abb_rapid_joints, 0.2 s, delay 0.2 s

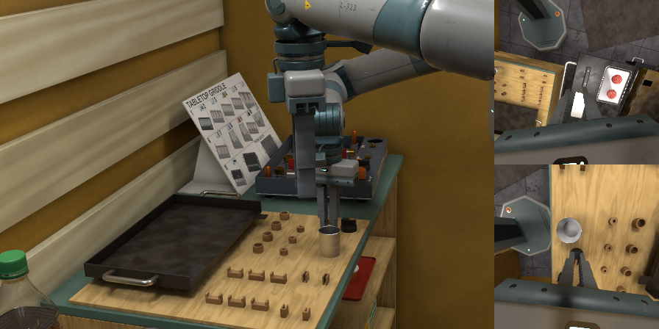R joints 64 45 -85 128 -113 91 19, 442 -192 896, 0 0 -100, 89 -45 0, 11. L joints 114 56 -98 110 106 -97 54, 542 329 1199, 0 0 -100, 0 100 0, 28. Torso joints 793. Base. Camera 629 1234 1528, -1 -95 -31, -100 3 -6
T_ROB_R: MoveAbsJ [63.5,45.2,-84.9,128.3,-113.3,90.6,18.7], vmax, fine, tool0;
T_ROB_R: g_MoveTo 11.3;
T_ROB_L: MoveAbsJ [113.7,56.3,-97.8,109.9,106.1,-96.9,53.7], vmax, fine, tool0;
T_ROB_L: g_MoveTo 27.6;
Set_torso [792.8];
Set_base [0.0,0.0,0.0];

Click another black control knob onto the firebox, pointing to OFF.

T_ROB_R: MoveAbsJ [64.3,45.2,-84.4,128.8,-112.1,91.4,19.1], vmax, fine, tool0;
T_ROB_R: g_MoveTo 0.0;
